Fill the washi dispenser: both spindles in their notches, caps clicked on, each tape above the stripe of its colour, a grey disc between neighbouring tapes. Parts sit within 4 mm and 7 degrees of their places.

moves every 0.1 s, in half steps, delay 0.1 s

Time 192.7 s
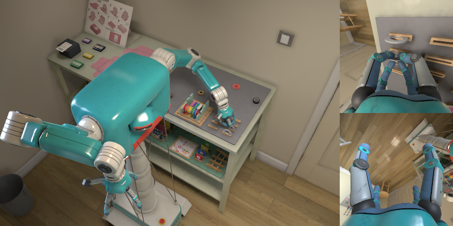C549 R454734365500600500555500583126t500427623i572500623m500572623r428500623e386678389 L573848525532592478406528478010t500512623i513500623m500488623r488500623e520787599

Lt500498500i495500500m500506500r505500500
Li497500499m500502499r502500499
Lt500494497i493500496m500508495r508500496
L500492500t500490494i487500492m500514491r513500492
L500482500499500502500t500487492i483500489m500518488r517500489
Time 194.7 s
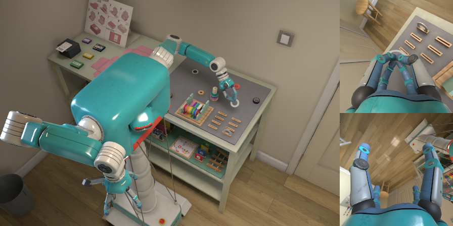C549 R454734365500600500555500583126t500427623i572500623m500572623r428500623e386679389 L578821550542574447429490430002t500508623i508500623m500492623r492500623e494775616

L486492547471474502500
L482494547471474502500
L482496547471474502500
L480500547473474501500
L477502546473474499500
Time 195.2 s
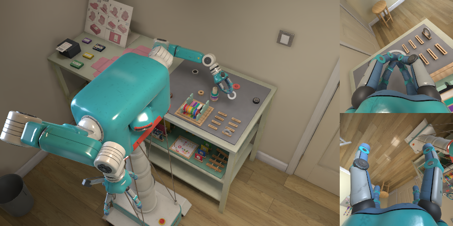C549 R454734365500600500555500583126t500427623i572500623m500572623r428500623e386678389 L574819563554560441448468421002t500508623i508500623m500492623r492500623e476780615

L474502542470474498500
L474502541470474496500
L474504541470476496500
L471506539470478496500
L470506535469480494500
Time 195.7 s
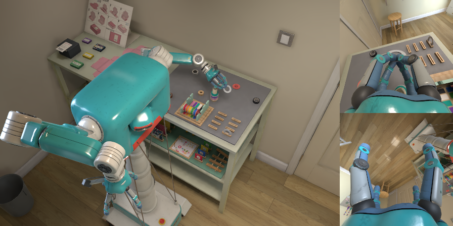C549 R454734365500600500555500583126t500427623i572500623m500572623r428500623e386679389 L568820575569542442466447422002t500508623i508500623m500492623r492500623e459788605

L473506530471482494500
L480506524478486496500
L485502514487490497500
L493500506
hold
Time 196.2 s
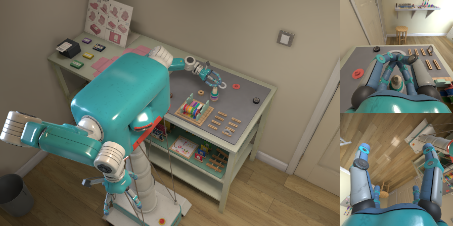C549 R454734365500600500555500583126t500427623i572500623m500572623r428500623e386679389 L561821582580526445475432431002t500508623i508500623m500492623r492500623e450796594

L501498502500500500500
hold
L500498500
hold
hold
L493506504
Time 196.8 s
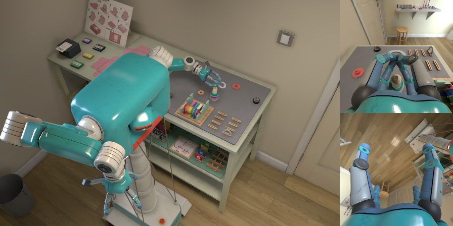C549 R454734365500600500555500583126t500427623i572500623m500572623r428500623e386679389 L561821582580525446475432431002t500508623i508500623m500492623r492500623e450796594

L484516509
L477526515
L472532518
L476530517
L481526514
